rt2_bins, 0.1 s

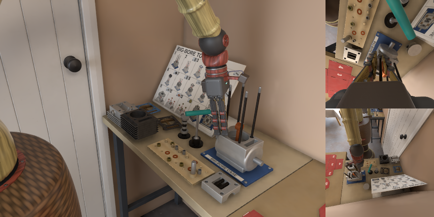R 662 -201 125, 3 -19 -98, 98 19 0, 17. Base. Camera -58 -507 562, 71 54 -44, 61 -79 0

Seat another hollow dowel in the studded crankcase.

0 128 128 137 128 128 128 221 128 128 128
